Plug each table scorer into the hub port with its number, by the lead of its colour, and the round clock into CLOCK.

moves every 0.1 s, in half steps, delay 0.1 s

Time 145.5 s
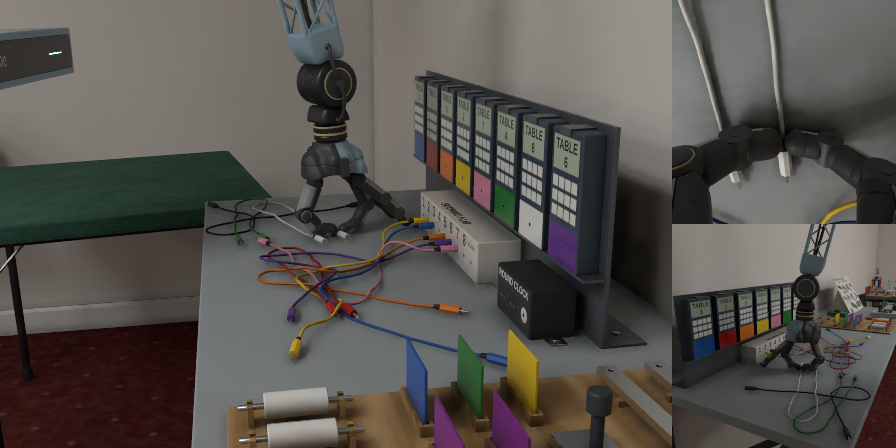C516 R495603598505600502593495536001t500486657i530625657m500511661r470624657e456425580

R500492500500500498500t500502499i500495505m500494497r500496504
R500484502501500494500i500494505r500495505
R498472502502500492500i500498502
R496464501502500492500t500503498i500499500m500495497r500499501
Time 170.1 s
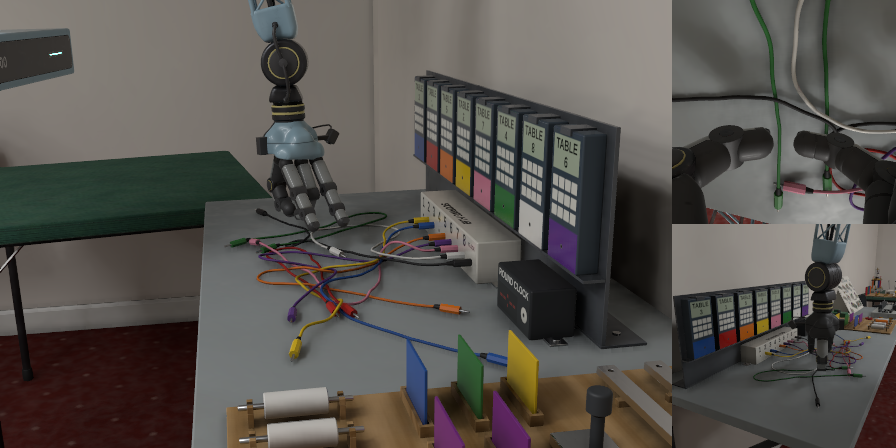C516 R476595599503600495552495415016t500479657i530619662m500518660r470622660e441414603

R460502475
R444504466
R445508468
R458516475
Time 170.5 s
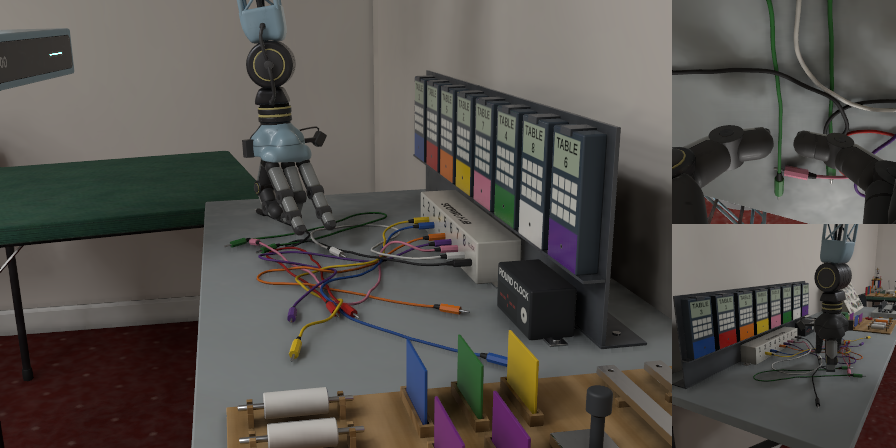C516 R468595595503600495552495415016t500479657i530619662m500518660r470622660e442413599

R477524485
R488530491
R493530496
R496528499
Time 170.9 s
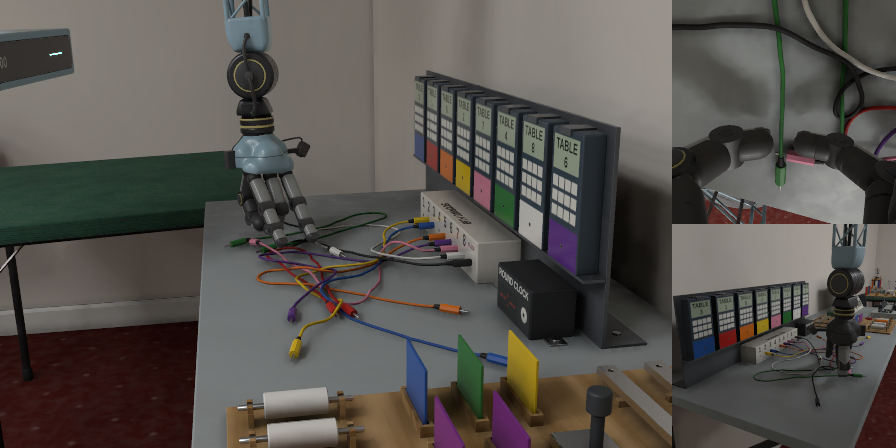C516 R462600591503600495552495415016t500479657i530619662m500518660r470622660e445416596

R500518500
R500508500
Rt500500501r500505496
Rt500500502
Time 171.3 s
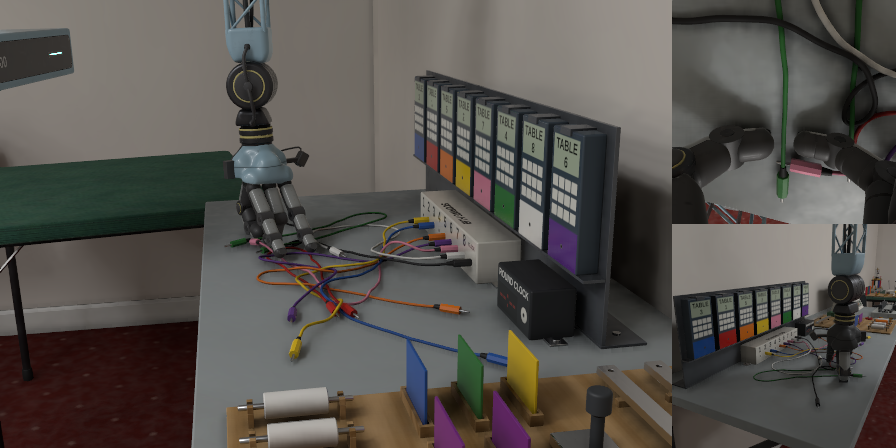C516 R462603591503600495552495415015t500479657i530619662m500518660r470622660e448419596

Rr500503497
Rt500501502m500498501
Rt500504501m500496500r500499501
Rm500495500
